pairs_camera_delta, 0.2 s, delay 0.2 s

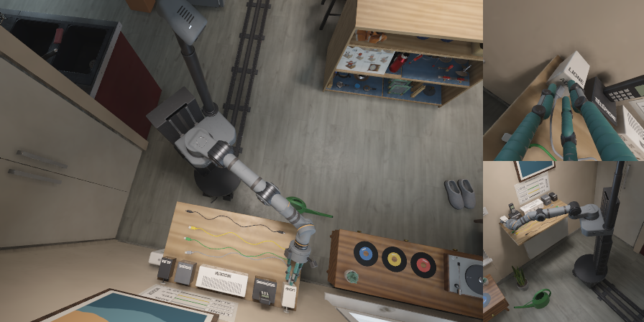R 247 587 1186, -16 94 29, -16 26 -95, 29. Base. Camera 1368, -6 -26 -96

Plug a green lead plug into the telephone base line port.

position x=+0 y=-29 z=-25 rotation rx=-0.7 ry=-2.1 rz=-7.4 grip=+2 | base forward=+0 left=+0 turn_left=+0.0
